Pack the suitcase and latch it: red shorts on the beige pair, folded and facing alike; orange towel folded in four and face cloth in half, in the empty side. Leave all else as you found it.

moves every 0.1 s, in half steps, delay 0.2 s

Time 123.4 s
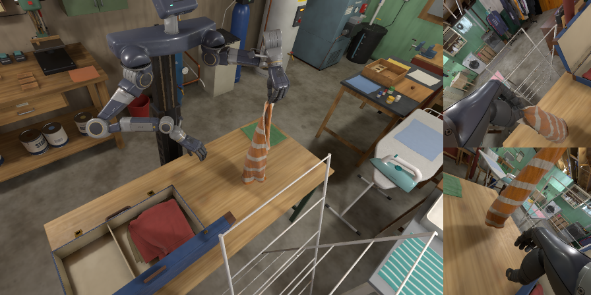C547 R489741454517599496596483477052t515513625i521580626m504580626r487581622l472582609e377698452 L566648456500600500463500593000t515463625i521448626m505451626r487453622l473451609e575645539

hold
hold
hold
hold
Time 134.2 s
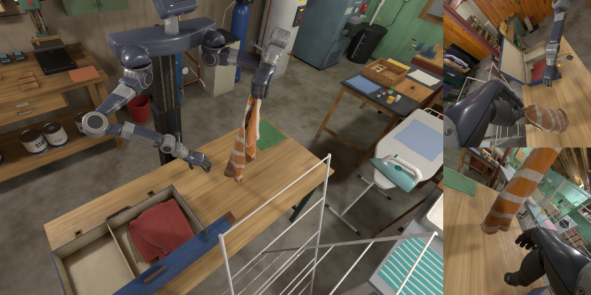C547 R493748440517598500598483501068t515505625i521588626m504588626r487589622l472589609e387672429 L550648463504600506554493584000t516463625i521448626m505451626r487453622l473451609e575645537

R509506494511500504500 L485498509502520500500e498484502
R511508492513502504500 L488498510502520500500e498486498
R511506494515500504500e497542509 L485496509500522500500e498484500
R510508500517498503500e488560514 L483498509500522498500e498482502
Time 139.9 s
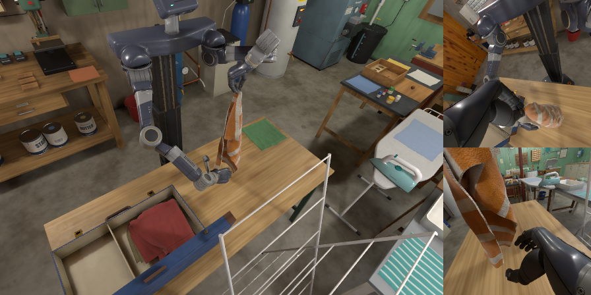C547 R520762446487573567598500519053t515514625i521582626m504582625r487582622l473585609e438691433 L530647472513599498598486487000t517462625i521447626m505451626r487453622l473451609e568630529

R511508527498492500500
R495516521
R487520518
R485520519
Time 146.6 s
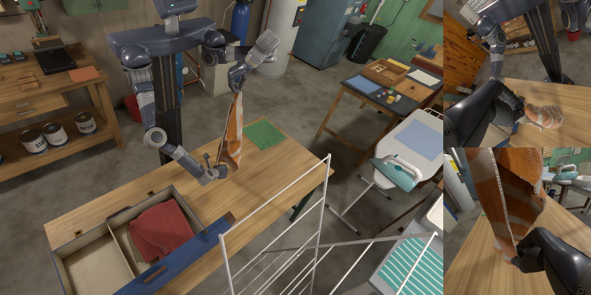C547 R518776462482574565597500526000t513539625i522550626m503550626r487547622l472549609e441698439 L530647472513599498598486487000t517462625i521447626m505451626r487453622l473451609e568630529

hold
hold
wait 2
Re500514512
Re497522517
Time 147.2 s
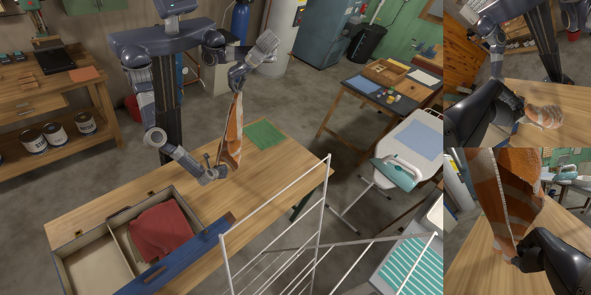C547 R518776462482574565597500526000t513539625i522550626m503550626r487547622l472549609e441698439 L530647472513599498598486487000t517462625i521447626m505451626r487453622l473451609e568630529

Re497522519
Re499522520
Re501520520
Re503520520
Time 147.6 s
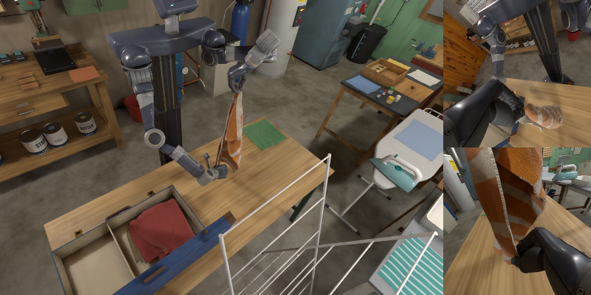C547 R518776462482574565597500526000t513539625i522550626m503550626r487547622l472549609e439702442 L530647472513599498598486487000t517462625i521447626m505451626r487453622l473451609e568630529

Re501518520
R487490496498502500500e480518512 L505500507500492500500
R475478486494508501500e453516500 L515502514498482500500e512514520
R468472479492510501500 L517502517498476500500e517520528
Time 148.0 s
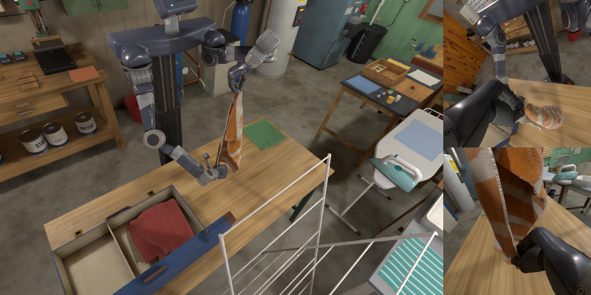C547 R518776461482574564597500526000t513539625i522550626m503550626r487547622l472549609e439706447 L531647472513599498598486487000t517462625i521447626m505451626r487453622l473451609e568630529

R468472479492510501500 L517504517498476500500e515514530
R468472479492510501500 L519504515498476500500e513516528
R468472479492512503500 L521504515498476500500e513520528
R468474479492512503500 L521504515498476500500e511514531
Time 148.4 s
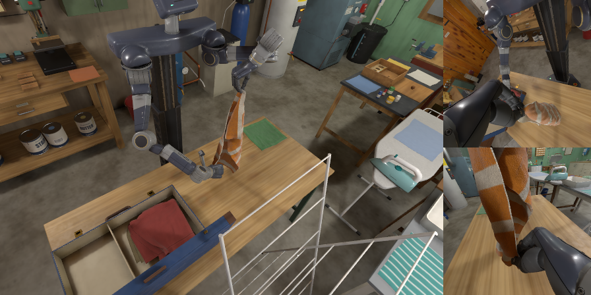C547 R512771457487578561598503518000t513539625i522550626m503550626r487547622l472549609e426709446 L535648476513599499599487505000t517462625i522447626m505451626r487453622l473451609e572633535

R470474479492510501500 L521504517498476502500e511516529
R470472481492510501500 L519506517498476502500e510520525
R470470481492510503500 L519506515498476500500e509514529
R472472480492510503500 L517506515498476500500e507510529
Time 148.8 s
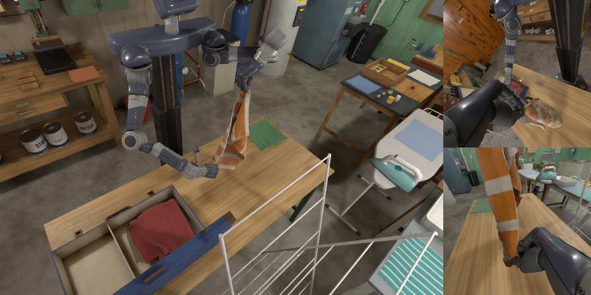C547 R506766452490581558599505510000t513539625i522550625m503551626r487547622l472549609e415710447 L540649478512599500597488521000t516462625i522447626m505451626r487453622l473451609e574637542

R472472480492510503500 L517506513498476500500e506508534
R472470480492510501500 L517508513498476500500e505512530
R472470480492510501500 L517508513498476500500e505516528
R472470480492510503500 L517506515498476500500e504516526
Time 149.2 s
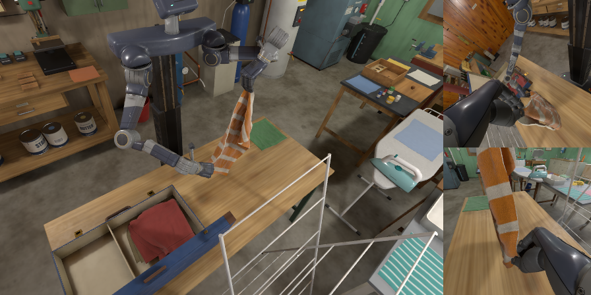C547 R500759447493585553600507501000t513540625i522550625m503551626r487547622l472549609e407710447 L545651481511599501591489541000t516462625i522447626m505451626r487453622l473451609e576639549

R472470480492510503500m502487493 L517506515500476500500e503510528
R473470482492510501500 L517508513498476500500e500498536
R473470482492510501500 L517508513498476500500e499496541
R473468482492510503500 L515508514498476502500e499500539
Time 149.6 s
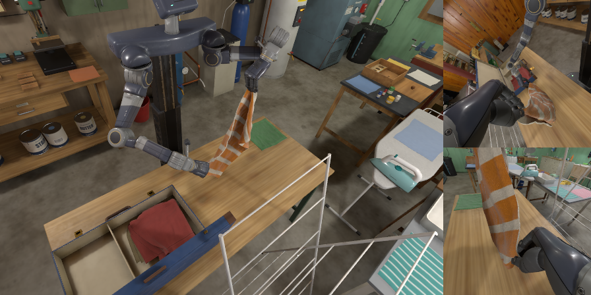C547 R495753442496587549599509493000t512540625i522549625m503550626r487547622l472549609e400708448 L548653484510599502583490555000t516462625i522447626m505451626r487453622l473451609e577642556

R475470482492510503500 L515510514498476502500
R475470482492510501500 L517510513498478500500
R474468480492510501500 L517508513498478500500
R474468480492510503500 L517508513498476500500
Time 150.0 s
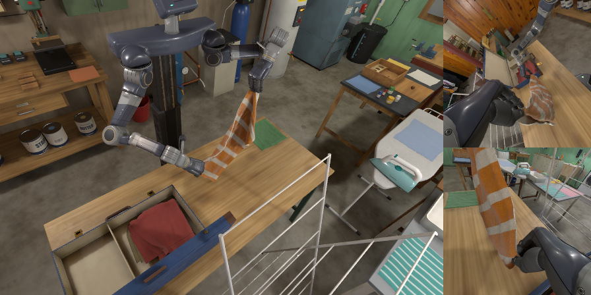C547 R489747438498590544598510485000t512540624i522549625m501550626r487547622l472549609e394707449 L552655486509600503571492570000t516462625i522447626m505451626r487453622l473451609e577642565

R473470482492512503500 L517508513498476500500
R475468484492512501500 L514510512498476500500
R477464486492510501500 L510514510498476500500
R479462485492510503500 L510516510498476500500e493502530
